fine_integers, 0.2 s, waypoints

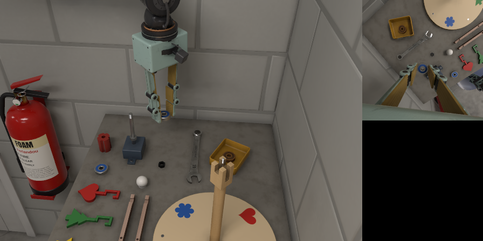R 787 413 163, 1 1 -100, -70 -72 -1, 38. Base. Camera 925 -375 756, -9 78 -62, 99 11 0
78654,41274,16311,-29033,11753,-50,3813,0,0,0

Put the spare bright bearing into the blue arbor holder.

74586,40710,18927,-29093,11759,37,0,12,-22,1
